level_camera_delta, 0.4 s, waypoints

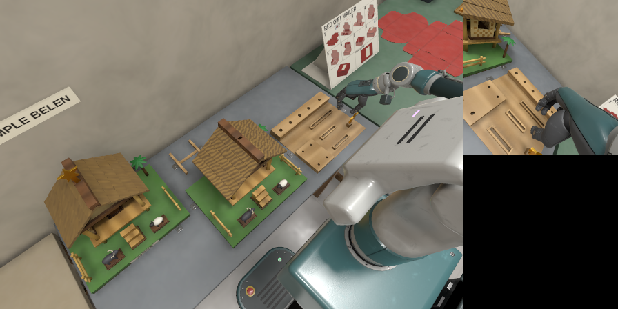R 416 733 633, 0 100 -1, -83 0 56, 30, tips 15 24 124, 23 69 126, 6 69 125, -10 41 66, -22 39 60. Base. Camera 897, -2 86 51, 100 2 0

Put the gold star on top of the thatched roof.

R576547540501528499501t500500500i500500500m500500500r500500500l501500499 B500500500
